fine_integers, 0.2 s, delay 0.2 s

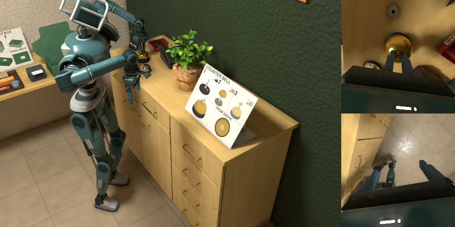R 399 -318 281, 0 0 -100, 0 -100 0, 110. L 189 523 80, 2 0 -100, 55 84 0, 20. Base. Camera 877 -1624 1223, -18 77 -61, 98 20 -3
39934,-31806,28081,31414,-6,-1,11000,18942,52276,7997,8933,29945,-2,1971,0,0,0

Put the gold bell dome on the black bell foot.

39927,-31815,28081,31415,-6,0,11000,18956,52297,7061,8931,29943,16,7,0,-3,1
